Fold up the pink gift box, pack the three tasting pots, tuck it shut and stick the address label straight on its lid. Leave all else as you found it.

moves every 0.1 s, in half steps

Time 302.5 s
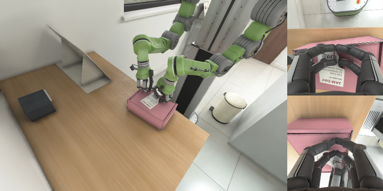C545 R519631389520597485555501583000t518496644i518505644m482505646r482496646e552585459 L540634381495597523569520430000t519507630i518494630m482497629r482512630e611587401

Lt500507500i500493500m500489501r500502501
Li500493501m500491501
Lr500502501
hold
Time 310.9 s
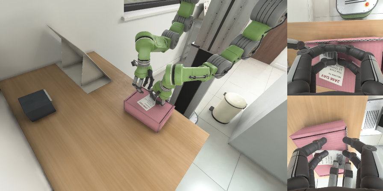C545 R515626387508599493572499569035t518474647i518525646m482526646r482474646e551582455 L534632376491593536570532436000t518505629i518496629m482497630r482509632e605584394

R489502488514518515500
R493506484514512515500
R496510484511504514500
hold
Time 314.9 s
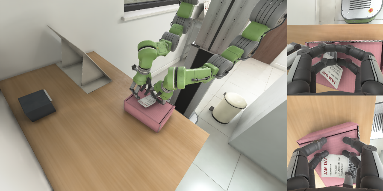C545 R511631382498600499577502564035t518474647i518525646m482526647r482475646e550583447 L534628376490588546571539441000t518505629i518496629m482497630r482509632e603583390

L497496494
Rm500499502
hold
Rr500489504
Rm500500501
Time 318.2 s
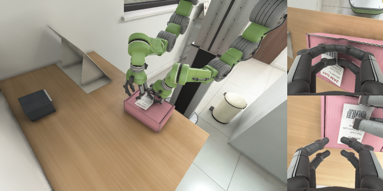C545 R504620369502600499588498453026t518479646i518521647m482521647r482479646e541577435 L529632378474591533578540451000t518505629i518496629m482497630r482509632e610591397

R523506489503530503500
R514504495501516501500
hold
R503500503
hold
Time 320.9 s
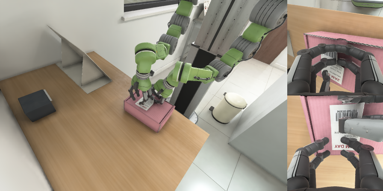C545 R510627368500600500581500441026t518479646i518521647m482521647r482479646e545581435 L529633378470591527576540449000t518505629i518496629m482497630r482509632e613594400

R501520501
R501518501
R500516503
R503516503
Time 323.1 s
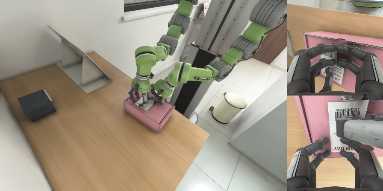C545 R510631367500600498581499442025t518479646i518520647m482520646r482480647e545583435 L529633378470591527576540449004t518512629i518491629m482492629r482510630e612594399

Rm500506502 Lm500483502r500512500
L501500499m500492501r500510500
Lt500501500m500498500
Rm500506502r500498500 Lm500501500
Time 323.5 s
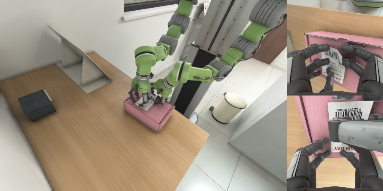C545 R510631367500600498581499442026t518479646i518521647m482521646r482480647e545583435 L529633378470591527576540449021t518519631i518482631m482481630r482518630e612593399

Lt500499500
Ri500504502r500497501 Li500501500m500501500
Rm500507503 Lt500499500
Ri500505502
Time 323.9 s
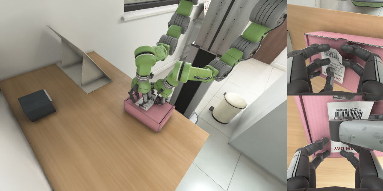C545 R510631367500600498581499442025t518479646i518520646m482520646r482480646e545583435 L529633378470591527576540449020t518518631i518482631m482482630r482519630e612593399

Lr500503501
L506502497r500502501
Rr500497501 L507500496
Rm500508503 L512498492r500501500
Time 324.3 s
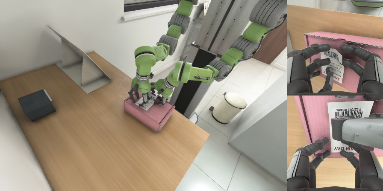C545 R510631367500600498581499442026t518479646i518521646m482520646r482480646e545583435 L530633378470591527576540448020t518518631i518482631m482482630r482519632e613594399

L516496488
Ri500505502 L520494484r500501499
Ri500505502 L526492481
Rm500506503r500496501 L529488481r500501498
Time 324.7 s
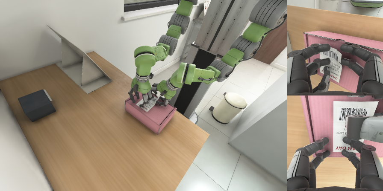C545 R511631366501600498581498442032t518479646i518527647m482525647r482479647e545583435 L534632375470591527576540448019t518518631i518482631m482482630r482518633e614594399

Ri500500501m500504503 L530482480t500501500i500498500m500499500r500503497
Ri500496500m500501502r500497501 L539466477t500505500i500495500m500495500r500508496
Ri500495500m500498502 L546450476499500501500t500501500i500499500m500499500r500502498
Ri500493499m500497501 L550448472492516500500t500505500i500495500m500494500r500505500
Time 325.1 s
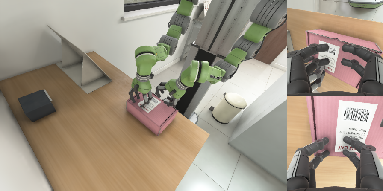C545 R511631366501600497581498442032t518479646i518527648m482527648r482477647e545583435 L542624370469591527575541447025t518520631i518480631m482479630r482522630e618593399

Ri500493499m500496501r500499501 L553450466483536499500t500507500i500493500m500493500r500506501
Ri500492499m500495501 L549460467476552501500m500493500
Ri500496499m500494500r500500501 L542472469470560501500
Ri500499499m500493500 L539478469467562500500r500501500
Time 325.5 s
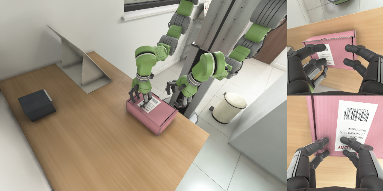C545 R511631366500600497581498442025t518479646i518520647m482527648r482478647e545583435 L553617363477595519548528417039t518528631i518473631m482472630r482528631e621587398

Ri500501499m500491499r500501500 L536478469470562501500
Rm500490499 L538478470470564501500
Ri500501500m500489499 L538478470469564502500
Rm500488499 L538478470469560502500
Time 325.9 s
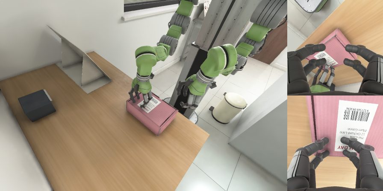C545 R511631366500600497581498442026t518479646i518521646m482527647r482477647e545583435 L562612356481598507505508400039t518528631i518472631m482472630r482528631e624581400

Rm500487499r500502500 L536478471470558501500
Rm500486498 L526484478476548501500
Rm500485498 L519490485483534500500
Rm500486498r500502500 L509494492490518498500
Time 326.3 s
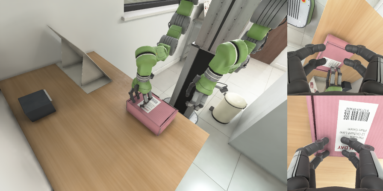C545 R511631366500600497581498442026t518479646i518521646m482524647r482477647e545583435 L568609351481598497474492404039t518528631i518472631m482472630r482528631e628579403

Rr500503500
Rm500485498
hold
Rm500484497r500504500
hold
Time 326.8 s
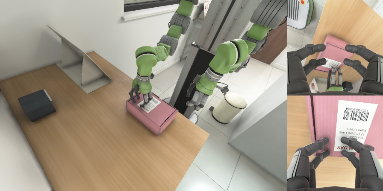C545 R511631366500600497581498442026t518479646i518521646m482523647r482478647e545583435 L568608351481598497473492404039t518528631i518472631m482472630r482528631e629579403

Rm500484497 L496500501
Rm500494499 L493500501
Rm500508502
Rt500498501i500498501m500511502r500499502
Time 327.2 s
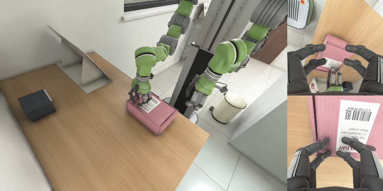C545 R510631367500600499581499441026t518480646i518523646m482512645r482482645e545583435 L567608351482598497473492404039t518528631i518472631m482472630r482528631e628579403

Rm500510501r500498502 L499500501
Rt500498501i500497501m500509501
R501522507t500498501i500497501m500508501r500497502
R501512507m500507502r500496502
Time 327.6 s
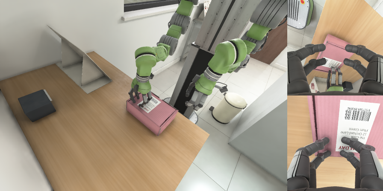C545 R510631367500600499581500441027t518479647i518522646m482520646r482482646e545583435 L567608351481598497473492404039t518528631i518472631m482472630r482528631e628579403

R501500507t500495501i500500502m500509502r500493503
R501486507t500493500i500503501m500511501r500489502
R503474506t500496500i500504501m500510501r500488502
R514468498500502500500i500504499m500502500r500494499
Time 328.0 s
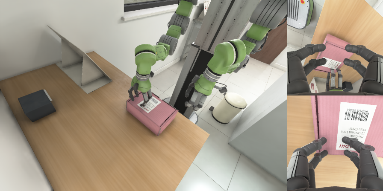C545 R511628367500600500581500441035t518473647i518524648m482531647r482471648e545582435 L566609351482598497473492404039t518528631i518472631m482472630r482528631e628579403

R524474488500506500500i500502499m500497500r500500499
R533484480500510500500r500503499
R537498476500512500500m500497499
R530514480500510500500
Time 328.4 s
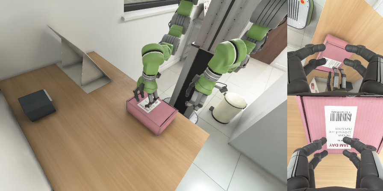C545 R518626362500600500577500436036t518474647i518526647m482527647r482473647e547580432 L567609351482598497473492404039t518528631i518472631m482472630r482528631e628579403

R520526486500506500500
R510530496
R504528502
R500520503
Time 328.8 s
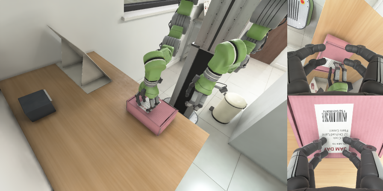C545 R519631361500600500575500434036t518474647i518526647m482526646r482474646e549582431 L567608351481598497473492404039t518528631i518472631m482472630r482528631e628579403

R501520504
hold
R501516504m500500501
R501504504t500501499
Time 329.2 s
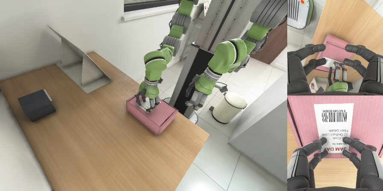C545 R519631361499600499575500434036t518474647i518526647m482526646r482474646e549582431 L567609351481598497473492404039t518528631i518472631m482472630r482528631e628579403

R503488506t500504499i500498500m500499501r500502500
R507472513501490499500t500506500i500495500m500496500r500505500
R515460519500476500500i500495500m500495500r500505500
R525472529500456500500t500504500i500495500m500495500r500505500
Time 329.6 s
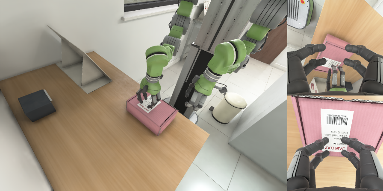C545 R520627363499600500580500440027t518479647i518522647m482523647r482477646e549582433 L566609351482598497473492404039t518528631i518472631m482472630r482528631e628579403

R530488535500438500500t500506498i500491498m500491498r500508498
R530500538501430499500t500518492i500474489m500474489r500525489
R527504535501432499500t500503499i500495499m500495499r500505499
R522514526501446499500t500494503i500508503m500507503r500494503
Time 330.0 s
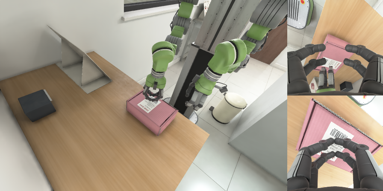C545 R527626370500600500599500489003t518489643i518508643m482509643r482491643e553584439 L567609351482598497473492404039t518528631i518472631m482472630r482528631e628579403

R518524519500462500500r500488505
R510528510500480500500t500495502
R503528506
R500522503i500501500
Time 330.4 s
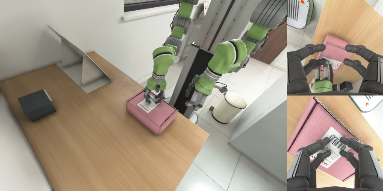C545 R529631372500600500600500502021t518481647i518519647m482519647r482481646e555587442 L567609351482598497473492404039t518528631i518472631m482472630r482528631e628579403

R501516501
R501516501
R501512501
R501500501r500498501
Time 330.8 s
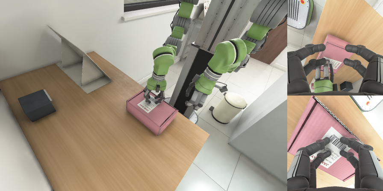C545 R529631372499600499600501502021t518482646i518519646m482519646r482482646e555587442 L567608352481598497473492404039t518528631i518472631m482472630r482528631e628579403

R501486501t500499500
R500484503t500499500
hold
Rr500501500
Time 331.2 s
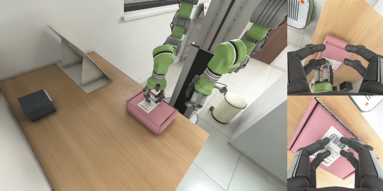C545 R529630372500600500600500502022t518481646i518519646m482519647r482480647e555586442 L567609351482598497473492404039t518528631i518472631m482472630r482528631e628579403

hold
R501494501t500497500i500503500m500503500r500497500
R500474503i500504500m500504500r500496500
R494452508500504500500i500503500m500503500r500497500
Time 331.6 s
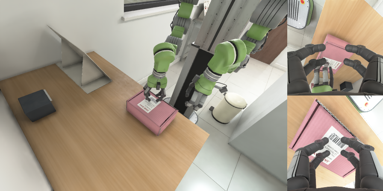C545 R529626372500600500600500501028t518478646i518522647m482522647r482478647e555585442 L567609351482598497473492404039t518528631i518472631m482472630r482528631e628579403

R475438532494516500500t500494500i500507500m500507500r500493500
R456436558489530500500t500489500i500511500m500511500r500489500
R441444578486540500500 L501498504
R432454586486546500500
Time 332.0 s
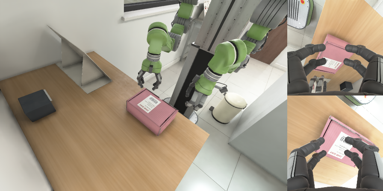C545 R519614384499600491598499478048t518468647i518532647m482532647r482468647e553583450 L567609351481598497473492404039t518528631i518472631m482472630r482528631e628579403

R432460586486548500500
R437464579486544500500
R452472562489534500500
R466480543493524501500
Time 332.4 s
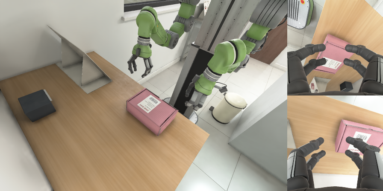C545 R506607399496598482588495452050t518467647i518533647m482533647r482467647e551585461 L567609351482598497473492404039t518528631i518472631m482472630r482528631e628579403

R484490521497512500500
R496496507500504500500
hold
hold
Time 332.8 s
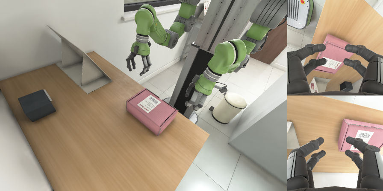C545 R505606400495598481586495449050t518467647i518533647m482533647r482467647e551584462 L567609351482598497473492404039t518528631i518472631m482472630r482528631e628579403

hold
hold
hold
hold
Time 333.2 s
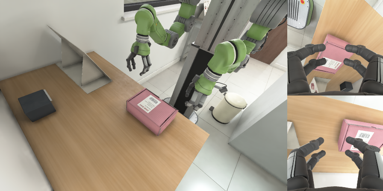C545 R505606400495598481586495449050t518467647i518533647m482533647r482467647e551584462 L567609351482598497473492404039t518528631i518472631m482472630r482528631e628579403

hold
hold
hold
hold
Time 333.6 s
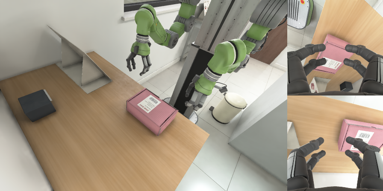C545 R505606400495598481586495449050t518467647i518533647m482533647r482467647e551584462 L567609351482598497473492404039t518528631i518472631m482472630r482528631e628579403

done
